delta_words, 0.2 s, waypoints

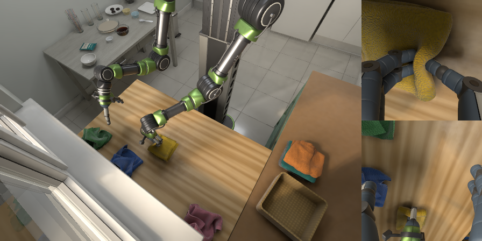R -433 846 602, 0 100 0, 26 0 96, 126, tips 0 -76 146, 12 74 147, -12 74 147. L -214 1011 478, 22 96 -14, -82 26 50, 9, tips 0 12 141, 12 -14 144, -12 -14 144. Base. Camera 1833, -6 85 53, 100 7 0

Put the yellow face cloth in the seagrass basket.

R right 0t500500500i500500500m500500500 L right 3 down 2 near 1 tipnear 1 tipright 1 close 9t500488495i500510497m500511497
